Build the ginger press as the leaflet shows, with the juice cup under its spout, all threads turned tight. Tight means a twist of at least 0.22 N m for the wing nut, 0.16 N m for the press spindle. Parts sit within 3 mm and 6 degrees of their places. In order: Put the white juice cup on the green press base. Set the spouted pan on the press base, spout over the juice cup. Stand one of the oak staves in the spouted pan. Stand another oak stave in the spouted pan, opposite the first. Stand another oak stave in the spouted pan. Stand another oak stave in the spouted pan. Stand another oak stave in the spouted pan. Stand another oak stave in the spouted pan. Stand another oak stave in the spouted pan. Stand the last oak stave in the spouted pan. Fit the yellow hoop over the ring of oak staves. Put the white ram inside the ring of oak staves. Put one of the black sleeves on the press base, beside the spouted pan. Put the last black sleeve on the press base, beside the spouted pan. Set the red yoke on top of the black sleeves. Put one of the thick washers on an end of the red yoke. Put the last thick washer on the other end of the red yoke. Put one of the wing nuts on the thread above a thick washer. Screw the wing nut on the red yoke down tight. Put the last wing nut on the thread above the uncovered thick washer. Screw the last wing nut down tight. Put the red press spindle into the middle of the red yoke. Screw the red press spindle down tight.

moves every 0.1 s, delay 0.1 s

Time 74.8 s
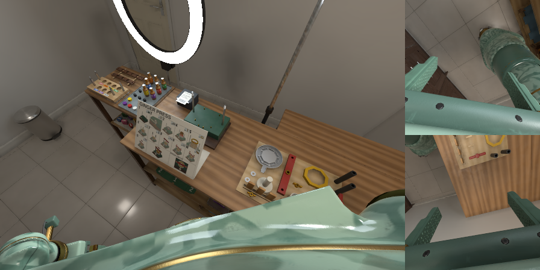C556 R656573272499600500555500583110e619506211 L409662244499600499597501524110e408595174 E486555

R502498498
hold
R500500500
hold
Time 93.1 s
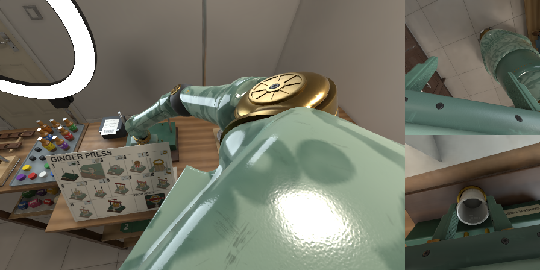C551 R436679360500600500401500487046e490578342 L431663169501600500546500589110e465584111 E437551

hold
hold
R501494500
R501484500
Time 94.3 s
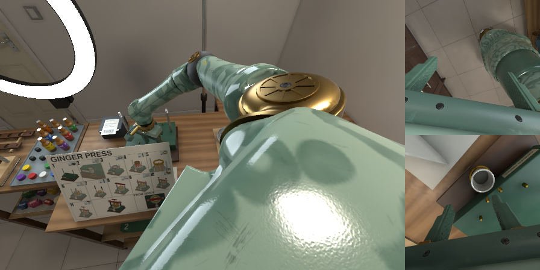C551 R445661362500600500411500546062e502563355 L431664169501600500546500589110e465584111 E437551

R534500508499532500500
R537504509499531500500
R539506509500531500500
R540507509500532500500
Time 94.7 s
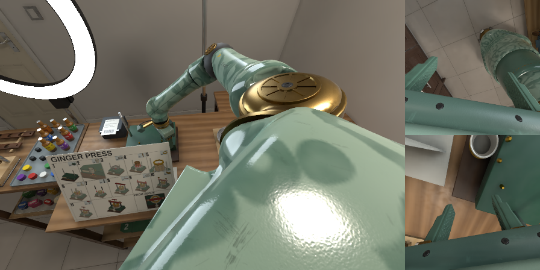C551 R461662366500600500442500582062e513559358 L431664169501600500546500589110e466585111 E437551

R541508509500532500500
R542509509500531500500
R541509508499531500460
R540508508499531500460
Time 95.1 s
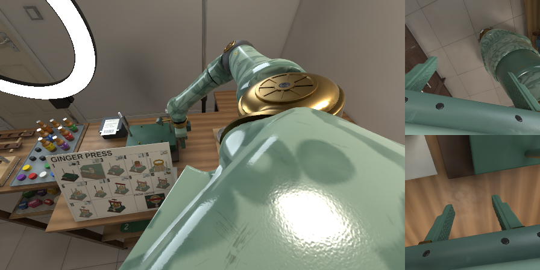C551 R479665370500600501487499599062e526558360 L431664169501600500546500589110e466585111 E437551

R539507507500531500462
R539506506500531500500
R538505506500531500500
R537504506500531500500
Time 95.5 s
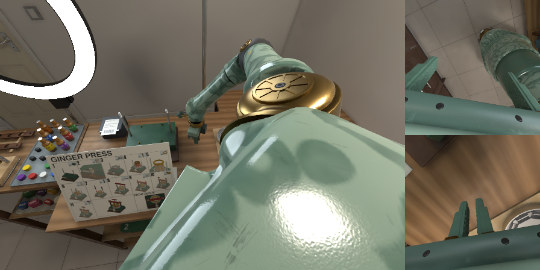C551 R496669373500600500535500594012e537556359 L431664169501600500546500589110e466585111 E437551

R537502505500531500500
R536501505500532500500
R536500505500532500500
R535499505500531500500
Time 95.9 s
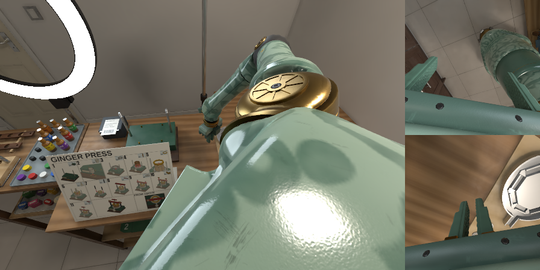C551 R512670375500600500575500566012e547554358 L431664169501600500546500589110e465585111 E437551

R536499505500531500500
R537500505500531500500
R538501505500531500500
R538501506500531500500
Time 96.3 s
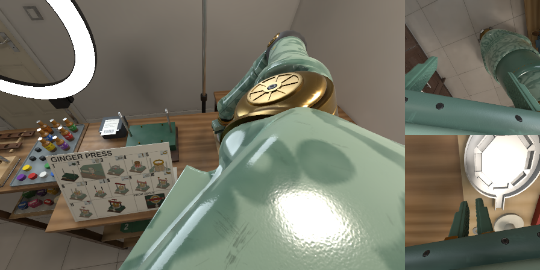C551 R528670377500600500597500524012e554551356 L431664169501600500546500589110e465585111 E437551

R538503507500531500500
R539505507500531500500
R536506507500531500500
R531507507500531500500
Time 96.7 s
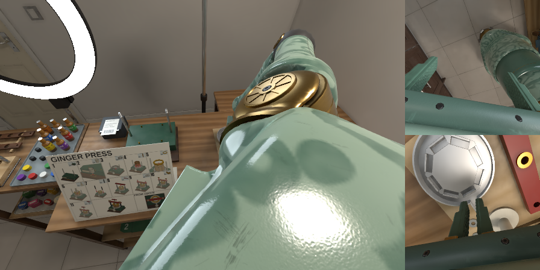C551 R545671380500600500597500476012e558550354 L431664169501600500546500589110e465585111 E437551

R523508506500528500500
R514507504501523500500
R506507502501516500500
R502507500500507500500
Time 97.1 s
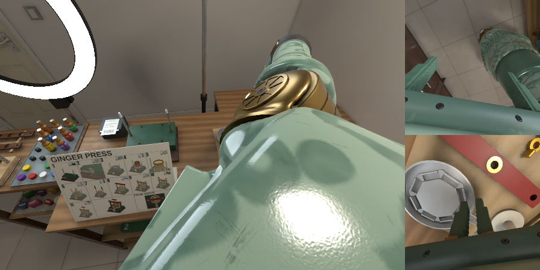C551 R554675382500600500581500441012e557552354 L431664169501600500546500589110e465585111 E437551

R500506500
hold
hold
hold
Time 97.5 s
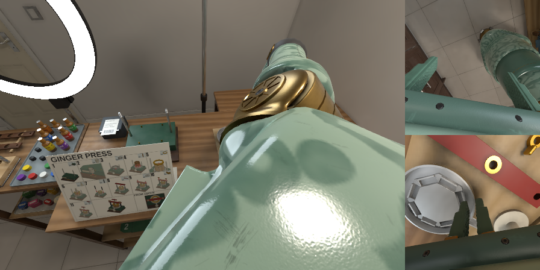C551 R554677382500600500579500438012e556555354 L431664169501600500546500589110e465585111 E437551

R501505499
R502512499
R501517499500500501500
R501518499e498519496
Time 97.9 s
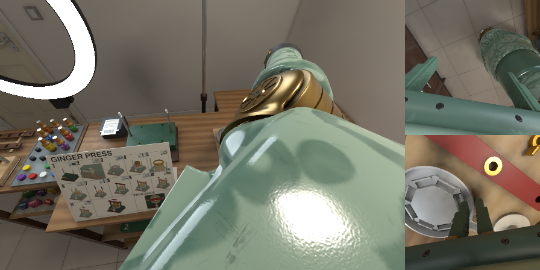C551 R554680382500600500579500438012e554557355 L431664169501600500546500589110e465585111 E437551

R501514499e501516496
R501508499
R500503500
R499501500
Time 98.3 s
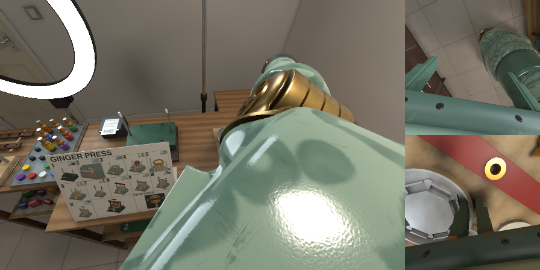C551 R555685382499600500579501438012e554563353 L431663169501600500546500589110e465584111 E437551

hold
hold
hold
R500500500500500500487
hold
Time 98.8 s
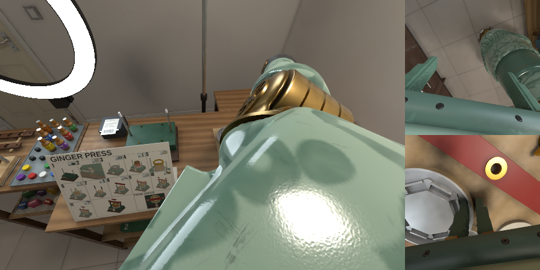C551 R555685382499600500579501438011e554564353 L431663169501600500546500589110e465584111 E437551

hold
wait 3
R500494500
R498486500
R490472499
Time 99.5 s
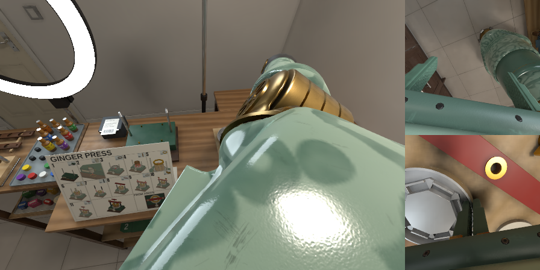C551 R555685381500600500579500438004e554563353 L431663169501600500546500589110e465584111 E437551

R481459497
R473454495500501501500
R469455494
R467456496
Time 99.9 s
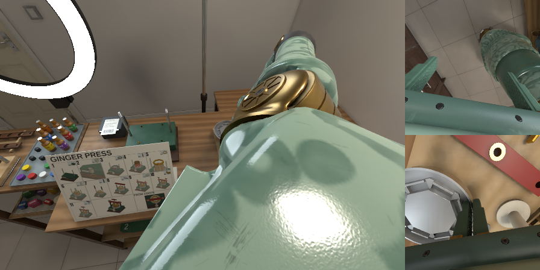C551 R548670381500600500579500438004e560548354 L431663169501600499546500589110e465584111 E437551

R464456497
R462458496
R461460496
R459462496
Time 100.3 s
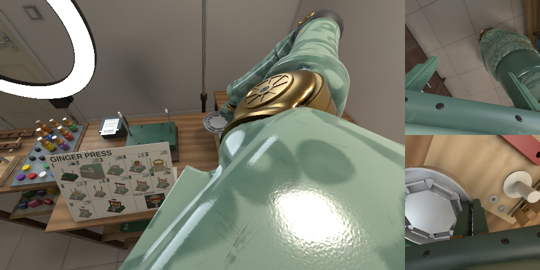C551 R532651379500600500578500438004e566539350 L431663169501600499546500589110e465584111 E437551

R458464496
R457466496
R456468496
R454469496
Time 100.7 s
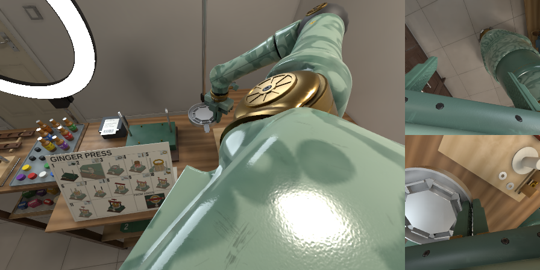C551 R515635377500600500578499438004e566537350 L431663169501600499546500589110e465584111 E437551

R453471496
R452473496
R451476497
R449479497
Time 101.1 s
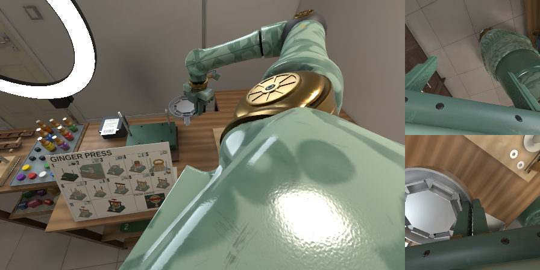C551 R494623376500600499578499438004e558542354 L431663169501600499546500589110e465584111 E437551

R448483497
R448488498
R449494499
R452502499501500501500
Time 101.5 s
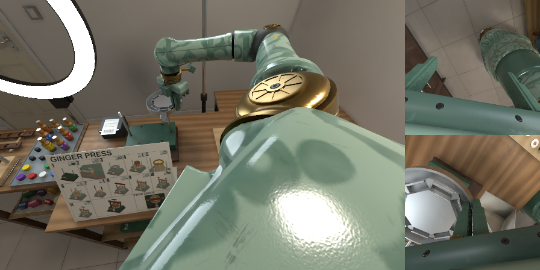C551 R472616375500600499578499438004e542550359 L431663169501600499546500589110e465584111 E437551

R456512500
R465524502
R474534503
R483543503
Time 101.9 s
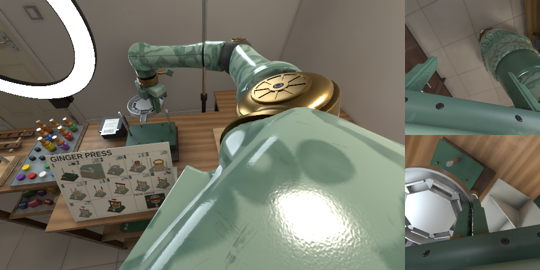C551 R453621375501600499578499438004e523558360 L431663169501600499546500589110e466584111 E437551

R491549503
R496552503
R499553503
R501549502
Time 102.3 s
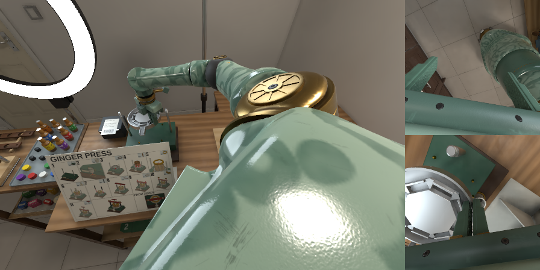C551 R447642376501600499578499438004e514568356 L431663169501600499546500589110e465584111 E437551

R503542502
R503531502
R502520501
R501509501
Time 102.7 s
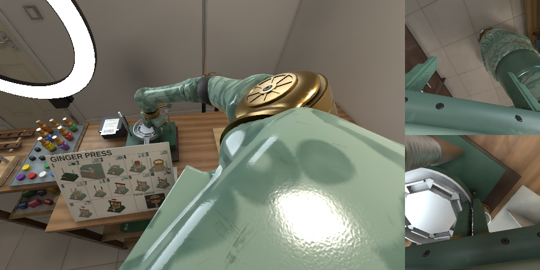C551 R447661377500600499578499438004e508577350 L431663169501600499546500589110e466584111 E437551

hold
hold
hold
R501500500
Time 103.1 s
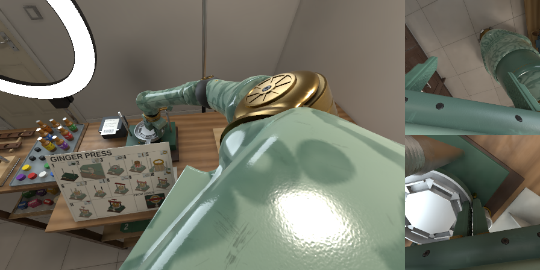C551 R447663377500600499578499438004e507578350 L431663169501600499546500589110e465584111 E437551

R500502501502499502500
R500503501
R501503501502500502500
R500504501
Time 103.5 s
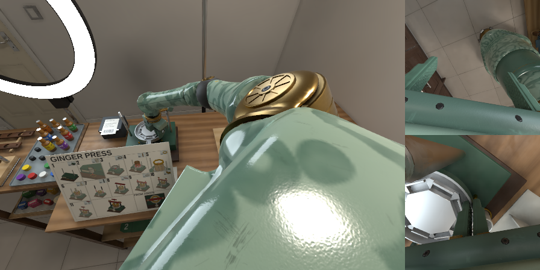C551 R448665377499600501579501439004e508578350 L431663169501600499546500589110e465584111 E437551

R500504501
R500503500501500501500
R500503500
R500504500
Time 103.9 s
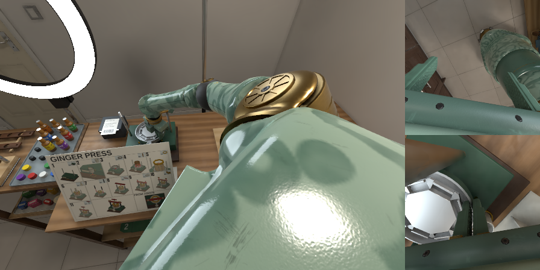C551 R448667377498600502579503438004e508579349 L431663169501600499546500589110e466584111 E437551

R500504500
R501504500
R500503500
R500502500
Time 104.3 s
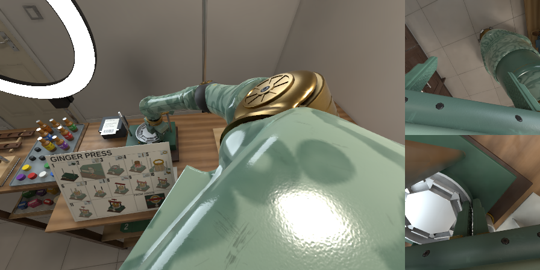C551 R448669378498600502579503438004e507580348 L431663169501600499546500589110e466584111 E437551

R500498500
hold
hold
hold
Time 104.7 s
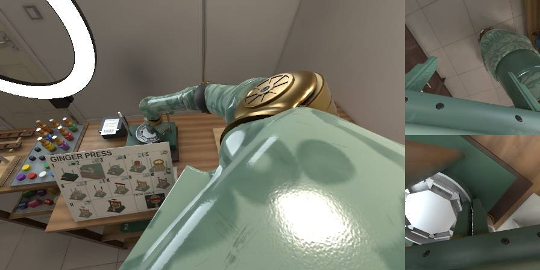C551 R448670378498600502579503438004e506581348 L431663169501600499546500589110e465584111 E437551

hold
hold
R499499499
hold
R499498499
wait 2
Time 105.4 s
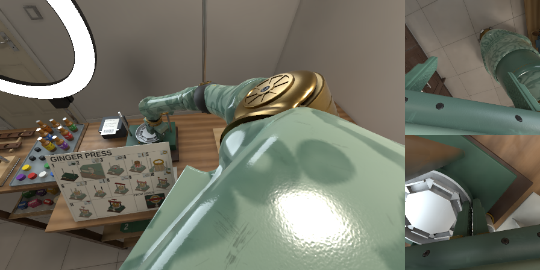C551 R447670377498600502579503438004e506581347 L431663169501600499546500589110e465584111 E437551

R500500500500499500510
R500500500500499500508
hold
hold
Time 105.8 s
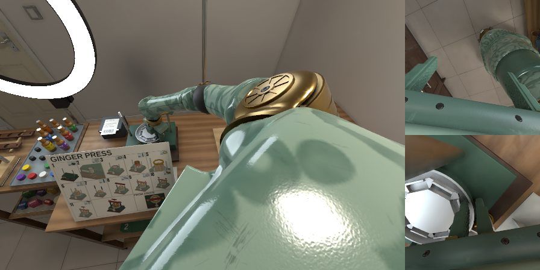C551 R447670377498600502579502439012e505581347 L431663169501600500546500589110e465584111 E437551

R500499500
R500493500
R501487500
R505483497500499500500
R511480493500496500500
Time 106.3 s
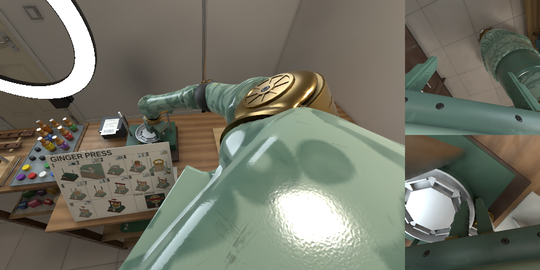C551 R447667378498600502579503439012e507579349 L431663169501600500546500589110e465584111 E437551

R522477486500494500500
R533476480499493500500
R540477476499492499500
R542478476499491499500
